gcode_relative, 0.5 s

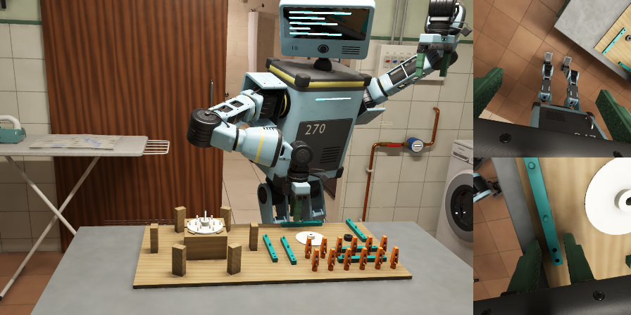R 316 -286 913, 0 0 -100, 95 -32 0, 28. L 404 154 1374, 0 0 -100, 0 -100 0, 110. Base. Camera 1293 -1052 1445, -84 47 -27, 47 88 4

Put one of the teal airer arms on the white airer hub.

T1 G91 G1 X-0.5 Y0.0 Z-23.0
